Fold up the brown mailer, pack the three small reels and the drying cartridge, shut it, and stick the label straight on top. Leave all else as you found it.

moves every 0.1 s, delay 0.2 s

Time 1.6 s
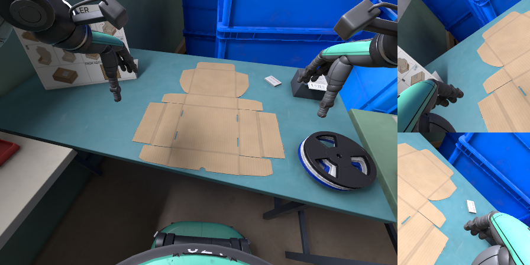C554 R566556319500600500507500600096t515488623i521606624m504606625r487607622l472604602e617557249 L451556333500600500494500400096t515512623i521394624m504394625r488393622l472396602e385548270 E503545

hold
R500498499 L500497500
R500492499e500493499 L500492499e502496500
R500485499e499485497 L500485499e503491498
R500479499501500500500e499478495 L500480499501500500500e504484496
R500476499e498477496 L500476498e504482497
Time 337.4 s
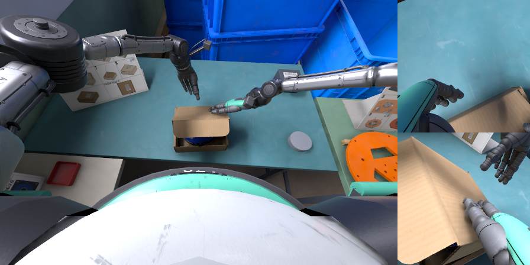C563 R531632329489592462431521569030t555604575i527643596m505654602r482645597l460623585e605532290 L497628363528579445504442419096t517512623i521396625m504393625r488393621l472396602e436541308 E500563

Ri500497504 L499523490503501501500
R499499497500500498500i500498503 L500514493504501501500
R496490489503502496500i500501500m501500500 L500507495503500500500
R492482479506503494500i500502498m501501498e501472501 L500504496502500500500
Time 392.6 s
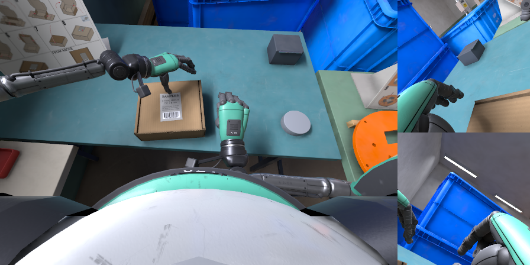C567 R516592316495550586506414550004t515533624i516560625m507543574r490540566l478539560e602579250 L483604348531593520423537448096t516509623i521395625m504393625r488393621l472395602e386545276 E500563

hold
Lt495499499
L499504502t493498500
L499502507t494498500
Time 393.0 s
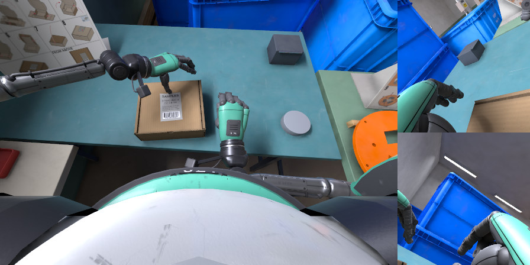C567 R516592316495550586506414550004t515533624i516560625m507543574r490540566l478539560e601580250 L483604348531593520423537448096t516509623i521395625m504393625r488393621l472395602e386545276 E500563

L499500512
L501500502t499501500
L501500488t501501500
L501501478t503501500
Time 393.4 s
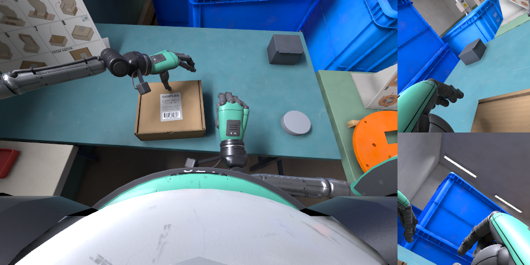C567 R516592316495550586506414550004t515533624i516560625m507543574r490540566l478539560e601580249 L483604350531593520423537449096t511507623i521395625m504393625r488393621l472395602e387545277 E500563

L501501476t504500500
L501501476t506501500
L502501477t507502500
L502501477
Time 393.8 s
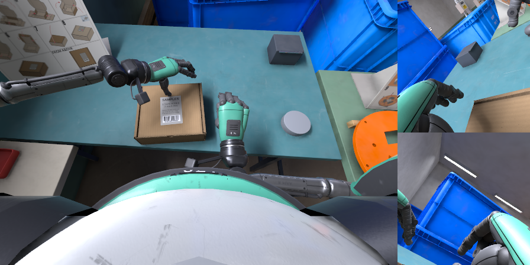C567 R516592316495550586506414550004t515533624i516560625m507543574r490540566l478539560e602580250 L483604342531593521422537449096t511506623i521395625m504393625r488393621l472395602e385546273 E500563

L502501476t506503500
L502501476t506503500
L501501478
L501501485
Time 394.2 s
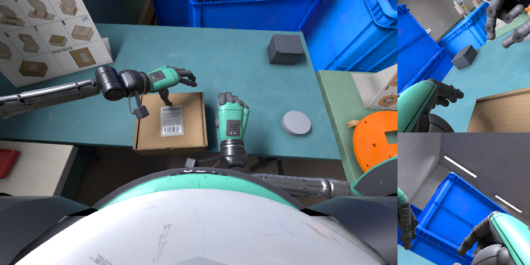C567 R516592316495550586506414550004t515533624i516560625m507543574r490540566l478539560e601580249 L484604332531593521422537449096t514506623i521395625m504393625r488393621l472395602e382547267 E500563

Lt504502500
hold
hold
L499501500500500499500
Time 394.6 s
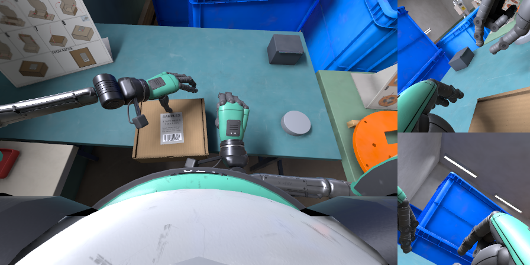C567 R516592316495550586506414550004t515533624i516560625m507543574r490540566l478539560e601580249 L484604327531593521422537449096t517506624i521395625m504393625r488393621l472395602e380548263 E500563

hold
Lt502502499
R501499501t500498500i499503500 L500500500
R509498510t500492500i499508500 L495487500
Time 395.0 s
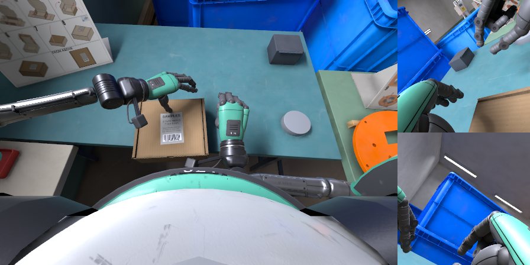C567 R516592316495550586506414550004t515533624i516560625m507543574r490540566l478539560e601580249 L484604327531593521422538449096t517506624i521395625m504393625r488393621l472395602e380547263 E500563

R519496519t500487500i499514500 L488471500
R524495523t500483500i500517500 L475470501t498503500
R524495523t500487500i500513500 L462479500t497503500
R515496515 L455484500t497503500
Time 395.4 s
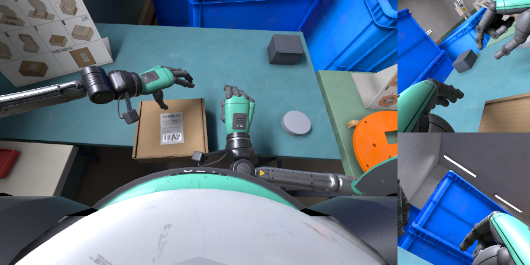C567 R522591321495550586506414550018t515524625i515570625m507544574r490540566l478539560e605577250 L480596327532593521423538449096t519508623i521395625m504393625r488393621l472395602e378543261 E500563

L453485501t498502500
R500499500 L453485501499500500500
L454484501
L455484500
